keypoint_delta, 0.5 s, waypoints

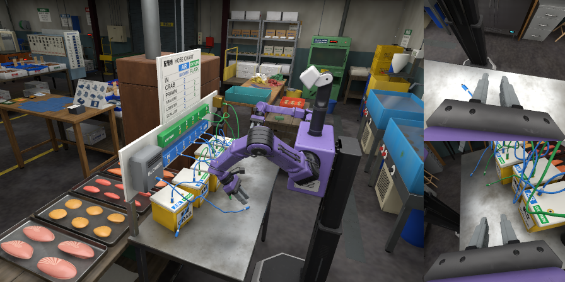R 306 701 1645, -35 64 -68, -89 -1 45, 28. L 182 780 1001, 67 72 -17, -35 10 -93, 28. Base. Camera 929, 1 43 90, 100 -3 0

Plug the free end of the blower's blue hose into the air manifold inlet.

R500500500 L502578525523500606455508605 B500500500
